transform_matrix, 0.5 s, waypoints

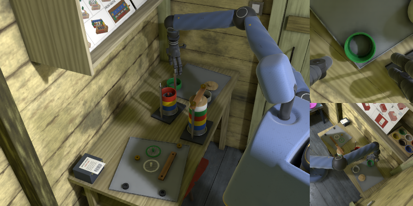R 966 -409 170, 0 0 -100, -88 47 0, 104, tips 0 -64 177, 15 63 178, -15 62 178. Base. Camera -272 932 1432, 56 -52 -65, -71 -70 -5
matrix: -0.468 -0.884 -0.004 0.966 -0.884 0.468 0.001 -0.409 0.001 0.004 -1.000 0.170; gripper: 0.104; thumb: 0.000 -0.064 0.177; index: 0.015 0.063 0.178; middle: -0.015 0.062 0.178
base: 0.000 0.000 0.000

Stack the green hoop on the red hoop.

matrix: -0.469 -0.883 0.005 0.970 -0.883 0.469 0.000 -0.410 -0.003 -0.004 -1.000 0.046; gripper: 0.105; thumb: 0.000 -0.065 0.177; index: 0.015 0.062 0.178; middle: -0.015 0.063 0.178
